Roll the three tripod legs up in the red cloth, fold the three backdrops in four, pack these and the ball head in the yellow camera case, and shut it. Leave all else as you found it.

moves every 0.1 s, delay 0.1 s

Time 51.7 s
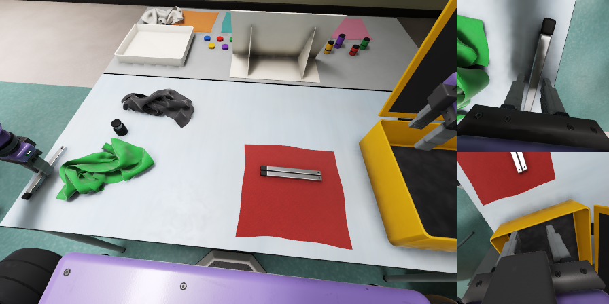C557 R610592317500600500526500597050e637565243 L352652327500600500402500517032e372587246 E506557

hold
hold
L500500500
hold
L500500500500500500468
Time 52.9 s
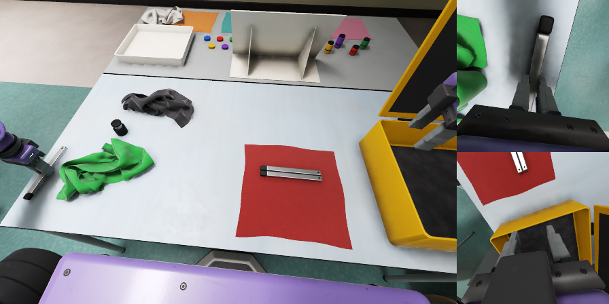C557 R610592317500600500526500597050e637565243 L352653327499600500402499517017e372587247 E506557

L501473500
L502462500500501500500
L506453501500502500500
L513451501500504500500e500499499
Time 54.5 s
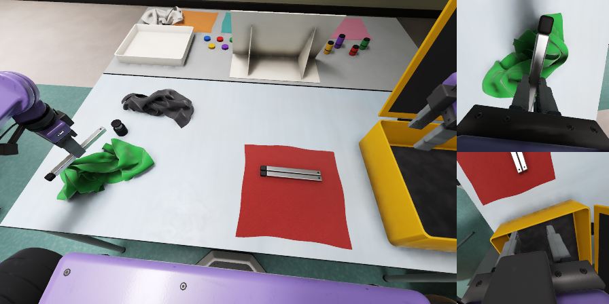C557 R610592317500600500526500597050e637565243 L398625328500600500413500549017e371581249 E506557

L566501498500514499500
L566501498500514499500
L567501498500515499500
L567501498500515499500
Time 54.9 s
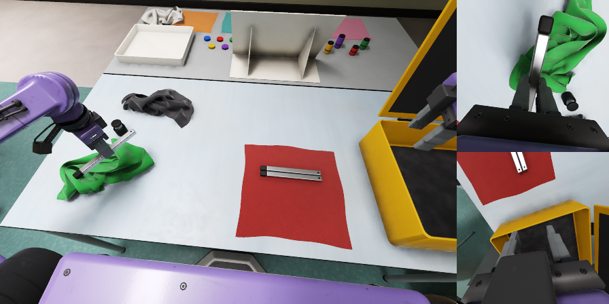C557 R610592317500600500526500597050e637565243 L419625328500600500422500562017e372572258 E506557

L567501498500515499500
L567501498500515499500
L567502498500515499500
L567502498500515499500
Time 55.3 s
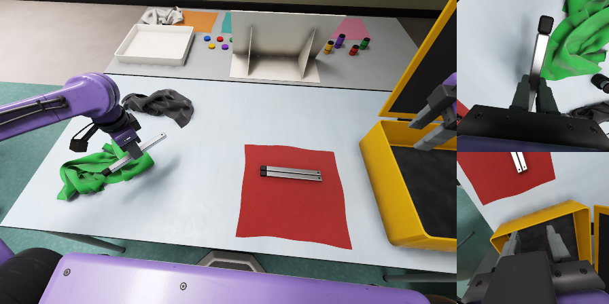C557 R610592317500600500526500597050e637565243 L440625327500600500433500574017e378559272 E506557

L566502498500515499500
L566501498500514499500e545478544
L566501498500514499500e548483542
L566502498500514499500e550488540
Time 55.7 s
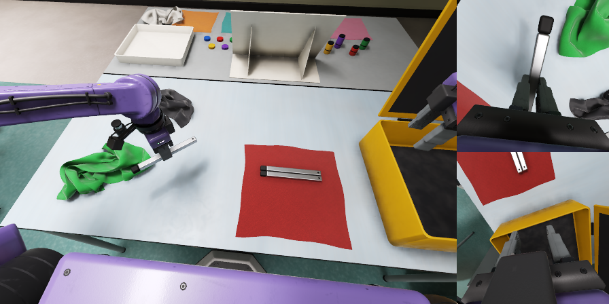C557 R610592317500600500526500597050e637565243 L461625327499600500446500584017e391548287 E506557

L567503498500515499500e553490537
L568503498500515499500e555494534
L569504498500515499500e557497531
L569504499500515499500e559501528
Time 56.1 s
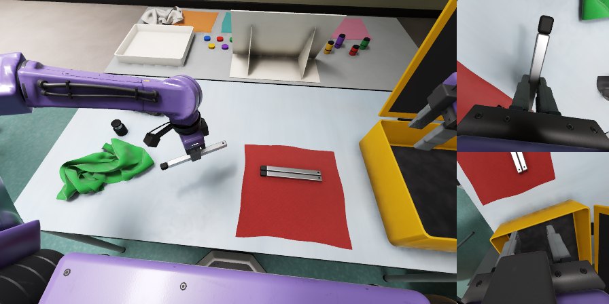C557 R610592317500600500526500597050e637565243 L482626326499600500460500592017e408544300 E506557

L569506498500515499500e560503524
L569506499500514499500e561508521
L568507498501514499500e561511517
L567508499501514499500e560514513
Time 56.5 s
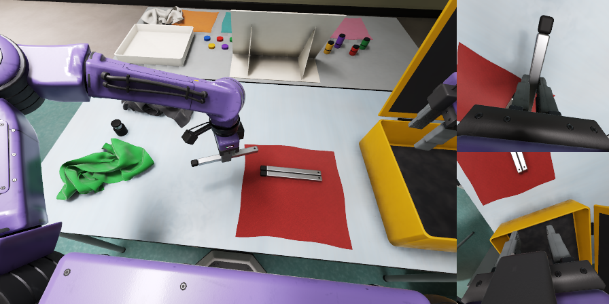C557 R610592317500600500526500597050e637565243 L504628326499600500476500597017e427545308 E506557

L566510498501515499500e559517509
L564510498500515499500
L562511498500515499500
L560512498500514499500
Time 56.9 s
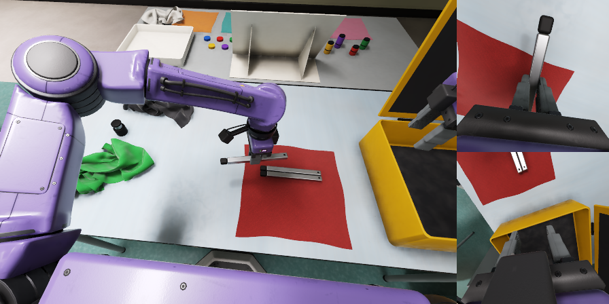C557 R610592317500600500526500597050e637565243 L525630326499600500492500600017e447550312 E506557

L557515498501513499500e552525495
L553518497501512499500
L546524498
L538530498
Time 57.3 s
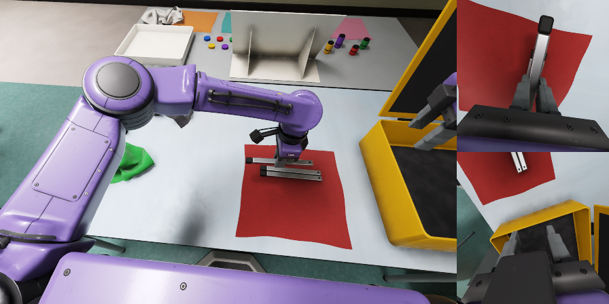C557 R610592317500600500526500597050e637565243 L544635325499600500507500600017e465557311 E506557

L527529498
L518523499
L510513500
L504506500
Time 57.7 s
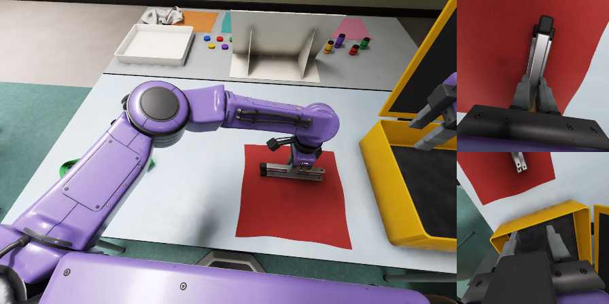C557 R610592317500600500526500597050e637565243 L554643324499600500510500599017e476565307 E506557

hold
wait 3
L500501500
L500502501
L500503501
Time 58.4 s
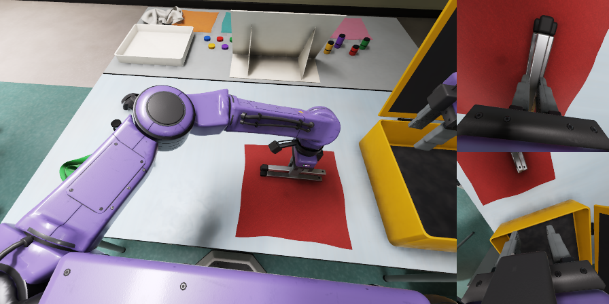C557 R610592317500600500526500597050e637565243 L555645324500600500510500599017e477566307 E506557

L500504501
L500504500
L500504500
L500503500
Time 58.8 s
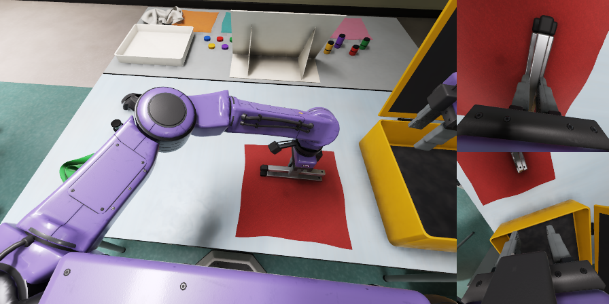C557 R610592317500600500526500597050e637565243 L556646325500600500510500599017e477567307 E506557

L499503501
L499504501
L499504501
L500504501
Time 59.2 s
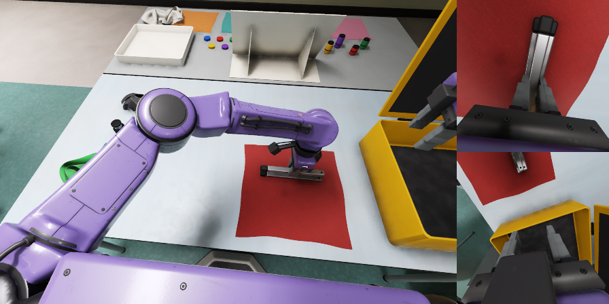C557 R610592317500600500526500597050e637565243 L555648325500600500510500599017e477567307 E506557

L500503500
L500503500
L500503500
hold
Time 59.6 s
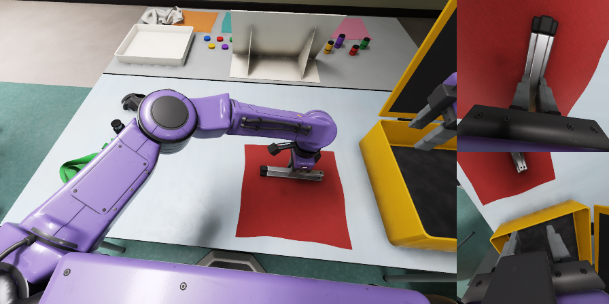C557 R610592317500600500526500597050e637565243 L555649325500600500510500599017e478568307 E506557

hold
hold
hold
L499500500500500500513
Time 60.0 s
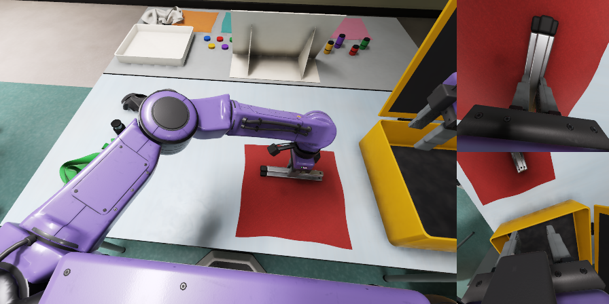C557 R610592317500600500526500597050e637565243 L556650325500600500510500599017e478568307 E506557

Le499503501
hold
hold
L500500500
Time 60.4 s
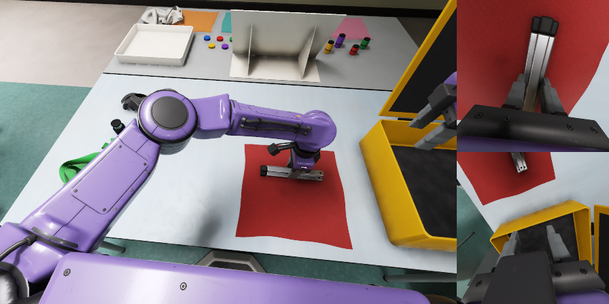C557 R610592317500600500526500597050e637565243 L555649325500600500510500599030e477568307 E506557

hold
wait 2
R497503502 L500497500
R493508505500499500496 L500493500
R486516510500497500500 L500486500
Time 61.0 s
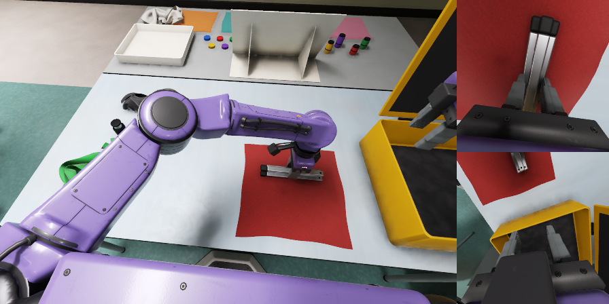C557 R610592317500600500526500597050e637565243 L555649325500600500510500599030e477569307 E506557

R479524515500496500496 L499480500
R472533521500495500500 L499476500
R468539525500495500497 L498476501
R466543528500495500500 L496481504
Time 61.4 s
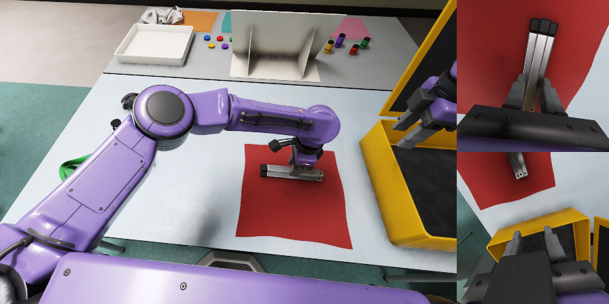C557 R604598322500600500522500597042e636565247 L555644325500600500510500599030e477565307 E506557

R466544529500495501496 L491488509e490495504
R465545531500495501500 L479493523e480500509
R465545533501495500497 L466497537
R466546533501495500500 L456498549
